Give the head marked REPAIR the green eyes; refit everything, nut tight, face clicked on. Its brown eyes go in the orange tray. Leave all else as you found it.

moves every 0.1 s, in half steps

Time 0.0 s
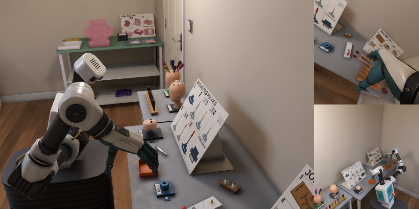C525 R477616406500600500598500517096t515488623i521606624m504606625r487607622l472604602e405628416

R497496501
hold
Ri501500500r500489501l500498501
R498496504i502500500m501500500r500458494l502476507
Rm502500500r502436467l506446496
Rm502500500r503448447l507438468
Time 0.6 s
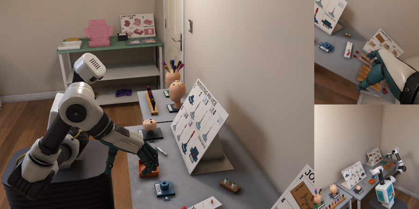C525 R477616406500600500598500517096t515488623i523605624m505606625r488564615l474579609e405628416

Ri501500500r502475456l504461454
Rl502488462
hold
Rr500501495l501500494
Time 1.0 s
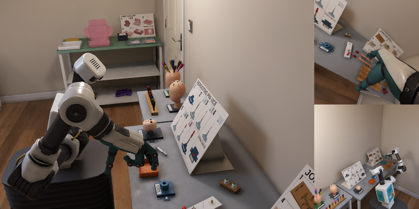C525 R477616406500600500598500517096t515488623i524605624m506606625r490539571l479539562e405628416

R497492501r500500498l500500498
R495486502r500500498e501494498
R493476501r500500498e503488495
R493466501501500498500r500500498e504480493
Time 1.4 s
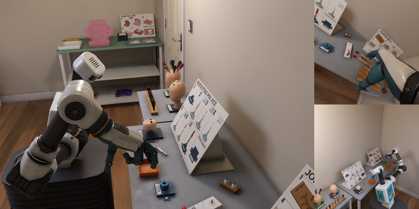C525 R476614406500600500598500517096t515488623i524605624m506606625r490540568l478539560e404626416

R495460502e501470494
R496454503r500501499e498462495
R497448501498500499500e493448496
R499440502e481430502
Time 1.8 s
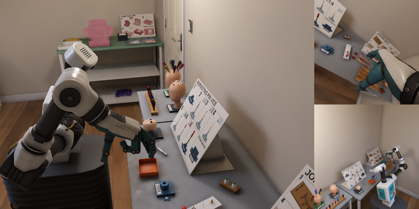C525 R476605406501600500598499518096t515488623i524605624m506606625r490540566l478539560e402616415

R499438502e478422505
R496444503e487438500
R499450502e492448498
R501452503e493450496
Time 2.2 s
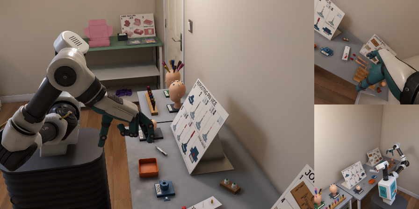C525 R476594406501600500598499518096t515488623i524605624m506606625r490540566l478539560e398601416

R499452502e493450496
R499454502e495456496
R499454502e495452497
R499454502e495452497
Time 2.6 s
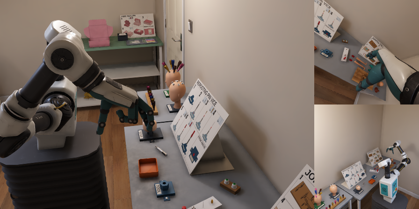C525 R476586406501600500598499518096t515488623i524605624m506606625r490540566l478539560e395590415

R500452504e492448498
R500454504e495452497
R501452503e493446501
R501454503e494450499
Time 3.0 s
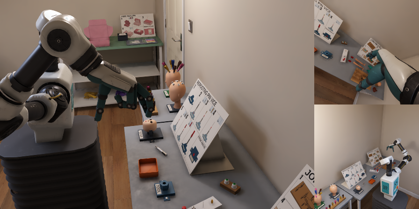C525 R476575406501600500598499518096t515488623i524605624m506606625r490540566l478539560e393578416

R501454503e496452498
R501454503e496452498
R501452503e496448500
R501452503e495446502
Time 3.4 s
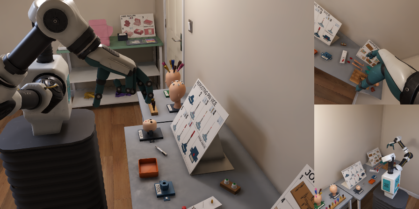C525 R476567406501600500598499518096t515488623i524605624m506606625r490540566l478539560e391567416

R501456503e498452499
R501458503e498454499
R503460504e498458499
R503458504e498456499
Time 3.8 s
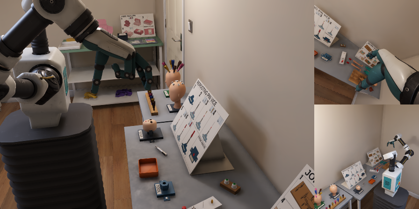C525 R476558406501600500598499518096t515488623i524605624m506606625r490540566l478539560e390556416

R503458504e499458497
R501458503e500456500
R501460503e500458500
R500462504499500502500e500460500
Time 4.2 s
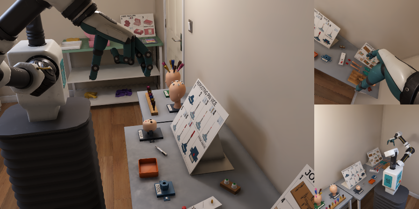C525 R476550406501600500598499518096t515488623i524605624m506606625r490540566l478539560e389547417

R502460505e501460498
R503458504e503462495
R503462504e504472491
R503468504e508482488
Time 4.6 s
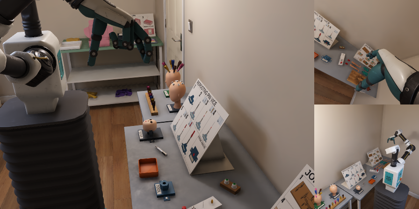C525 R476542406500600500598500518096t515488623i524605624m506606625r490540566l478539560e389538416

R503478504e506488492
R503484504e504490497
R502494505
hold
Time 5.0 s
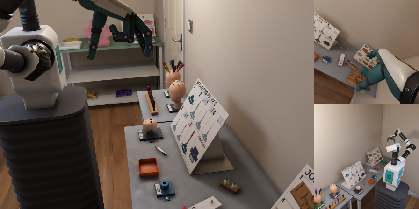C525 R477539406500600500598500518096t515488623i524605624m506606625r490540566l478539560e389536415

hold
B500500501
B498498505
R501496503 B494495512
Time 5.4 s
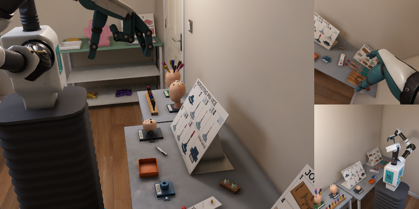C525 R477539407500600500598500518096t515488623i524605624m506606625r490540566l478539560e390536415

B490492521
B486489529
B483486535
B480483542
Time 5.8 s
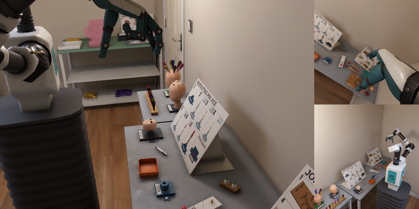C525 R483539409500600500597500526096t515488623i524605624m506606625r490540566l478539560e395536411

B478480548
B476478555
B474476559
B471474563
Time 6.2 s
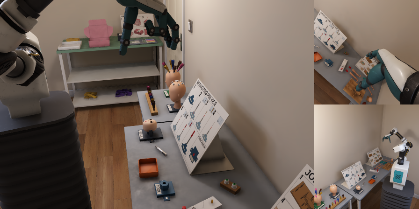C525 R494539417500600500591500541096t515488623i524605624m506606625r490540566l478539560e407536404

B470473566
B469472569
B469472569
B469472569
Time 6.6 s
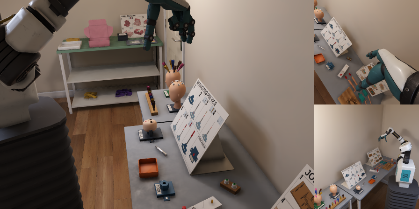C525 R505539428500600500581500559096t515488623i524605624m506606625r490540566l478539560e423536398

B469472569
B469472569
B470473567
B472474562
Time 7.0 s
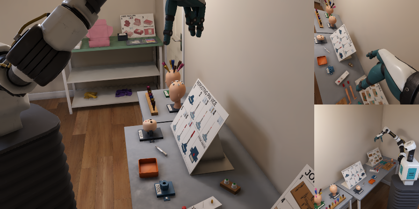C525 R514539442500600500567500575096t515488623i524605624m506606625r490540566l478539560e440536396

B474476559
B476479554
B478481549
B481483542
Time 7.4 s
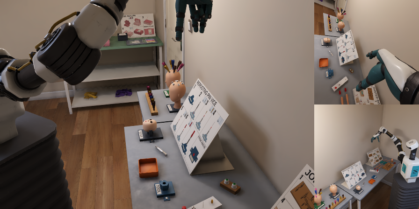C525 R519539454500600500553500585096t515488623i524605624m506606625r490540566l478539560e454536396

B483486536
B487489528
B491492520
B494495513
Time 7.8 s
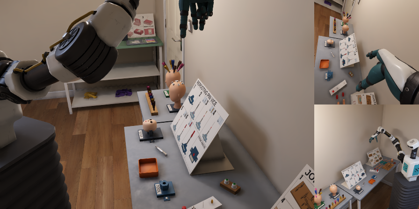C525 R521539461500600500546500589096t515488623i524605624m506606625r490540566l478539560e461536398

hold
hold
hold
R498498504 B500500501
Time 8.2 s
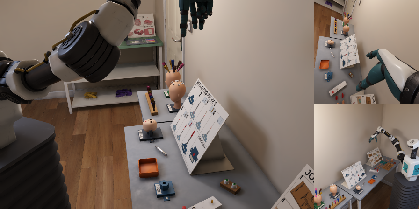C525 R521539462500600500545500589096t515488623i524605624m506606625r490540566l478539560e462536398

R503502504
R506508505
R509514509502498501500
R508518515
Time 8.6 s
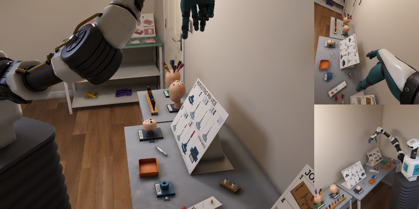C525 R523541463500600501544500590096t515488623i524605624m506606625r490540566l478539560e463538399

R513524520504496502500
R515530525503496504500
R518536527503496504500
R520544532505496503500
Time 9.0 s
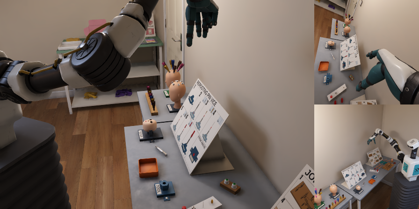C525 R526547467498600502542499591096t515488623i524605624m506606625r490540566l478539560e467543401

R520550537505494503500
R521556544505494503500
R518560549505494503500
R515564556507492504500
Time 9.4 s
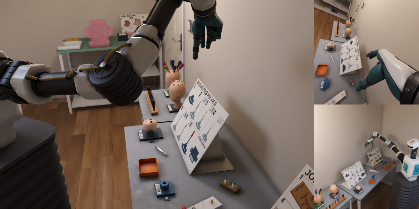C525 R531559476495600507538496592096t515488623i524605624m506606625r490540566l478539560e474556407

R512568562507492504500e526564542
R510572565506492505500e522570546
R504576573508492506500e522576555
R499576580509490504500
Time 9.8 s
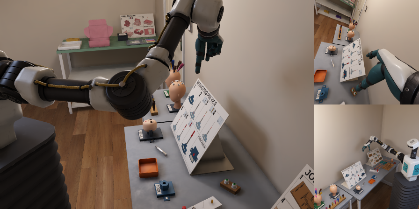C525 R533574489491599512533492594096t515488623i524605624m506606625r490540566l478539560e479570417

R492578585509490504500
R485578590509490504500
R478576596509490504500
R470574601509490504500
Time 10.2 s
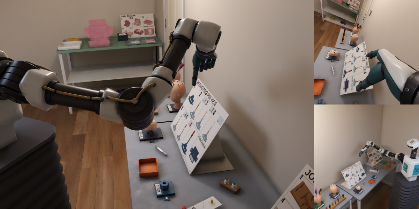C525 R531591508486597517526487596096t515488623i524605624m506606625r490540566l478539560e480585430

R462568604509490504500
R453566604509490504500
R445562604509488504500
R438556603507488504500
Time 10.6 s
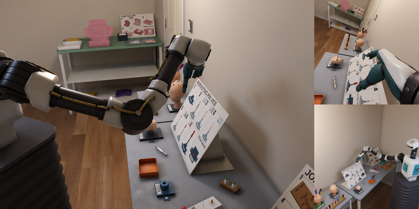C525 R522606530481596522519482596096t515488623i524605624m506606625r490540566l478539560e476600447

R434550603507490504500
R428546601509490504500
R427542595508490502500
R427542589506490501500
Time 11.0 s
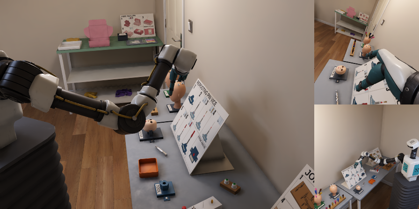C525 R508617551476594525512477597096t515488623i524605624m506606625r490540566l478539560e468611464

R430544584504490497500
R435550573501492494500
R442560563497492492500
R450570551493492488500
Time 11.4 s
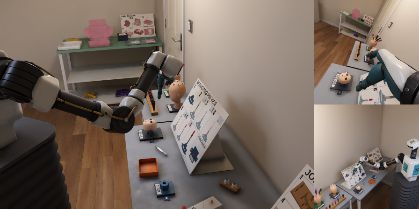C525 R495628567477594524505476597096t515488623i524605624m506606625r490540566l478539560e457618477

R457574542488490483500
R460580532485490481500
R465576521485490481500
R470572512485490481500
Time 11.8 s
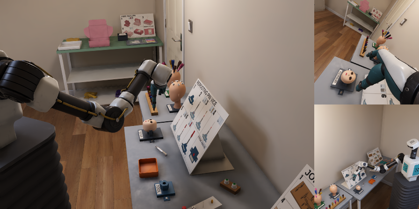C525 R488645574487598513496486599096t515488623i524605624m506606625r490540566l478539560e446621486

R472560506486490484500
R476550504486490487500
R479540501488490488500
R483530498491492491500
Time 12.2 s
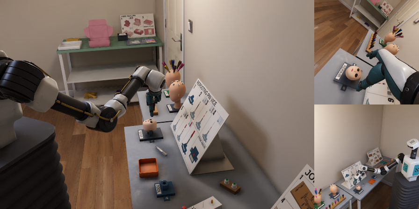C525 R484657575497600503487497599096t515488623i524605624m506606625r490540566l478539560e440623490

R487520500495494493500
R492510498
R494502499
hold
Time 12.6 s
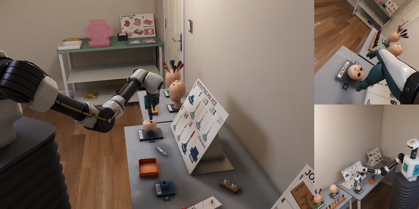C525 R482660575500600500485500599096t515488623i524605624m506606625r490540566l478539560e438624491

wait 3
R496494498
R495492497
hold
hold
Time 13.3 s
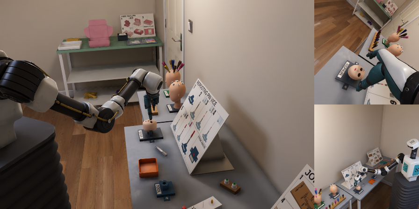C525 R482660575500600500485500599096t515488623i524605624m506606625r490540566l478539560e438624491

hold
R499512497498500499500t500506501i500491501m500493500
R499528497t500512501i500485501m500488500
R498544499t500513501i500486501m500488500
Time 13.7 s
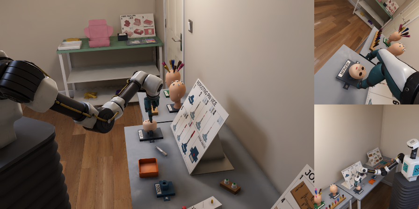C525 R482664574500600500485500599084t515496624i524594626m506598625r490540566l478539560e438624491

R498548499500498500500t500511500i500496500m500489500
R498544499t500505500i500497500m500495500
R498532499i500501500m501500500
R496524498t500514500i500493500m500495500r500500499l501500499
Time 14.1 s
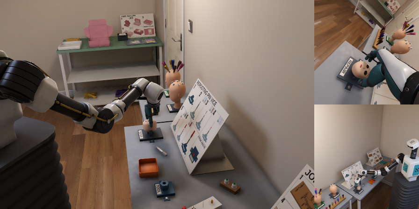C525 R482673575500600499484501599072t515504624i524590626m506592625r490540566l478539560e437624491

R496518498t500506500i500496500m500495500r500499500l501500500
R498510499t500504500
R498502499t500503500i500496500m500495500r500500501
Rm500495500
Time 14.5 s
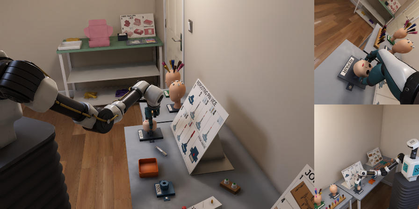C525 R482676574500600499484500599058t515512624i524584626m506585625r490540566l479539560e437624491

Ri500496500m500495500
Rt500498500i500495500m500495500
Rm500495500
Rt500502500i500499500m500499500
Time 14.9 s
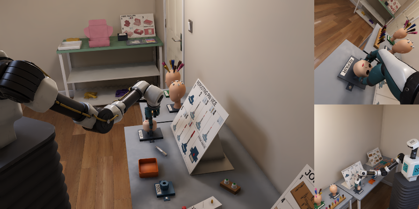C525 R482676575500600500484500599055t515511624i524581626m506580626r490540566l479539560e437624491

Rt502529495i499487498m500487497r500500498l500500498
Rt505551482i498476494m499476491r500500497l500500497
R496492498t507561471i497468491m499469488
R496484498m499469488r500500497l501500497
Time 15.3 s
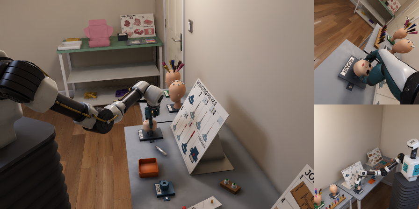C525 R482676574500600499484501599049t514515624i524580625m506579625r490540564l479539557e437624491

R497478501t508560469i497465489m499466486r500500497
R497472501l501501498
R497464501r500500497l500500498
R498472499t507561468m504469487l500500498
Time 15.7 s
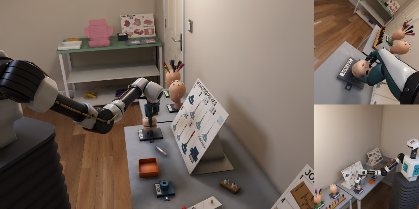C525 R482671574500600500484500599048t516514625i522579625m500576625r490540560l479540554e437625491

R498476499
R500468500r500501497l500501498
R498464499
R496466498
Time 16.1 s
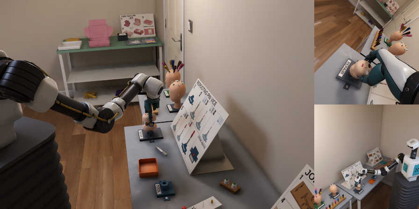C525 R482665575500600500484500599048t515514625i525578625m507577625r490541557l479540552e438624491

R495474497
R496484498t507562467i496468490r500501499l500501499
hold
hold
